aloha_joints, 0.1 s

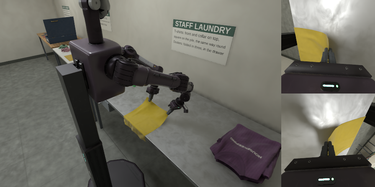R joints 68 18 -107 46 -61 32 35, 495 -109 882, -31 42 -85, -94 1 34, 2. L joints 76 1 -131 41 -65 34 46, 495 118 883, -34 0 -94, 94 -1 -34, 2. Torso joints 901. Base. Camera -244 -774 1693, 49 69 -54, 80 -60 -4
[1.329, 0.018, -2.292, 0.724, -1.128, 0.591, 0.795, 0.02, 1.184, 0.316, -1.865, 0.798, -1.072, 0.553, 0.608, 0.02, 0.901, 0.000, 0.000, 0.000]

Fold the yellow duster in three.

[1.328, 0.016, -2.295, 0.719, -1.128, 0.595, 0.793, 0.04, 1.184, 0.314, -1.866, 0.795, -1.072, 0.554, 0.608, 0.03, 0.901, 0.000, 0.000, 0.000]
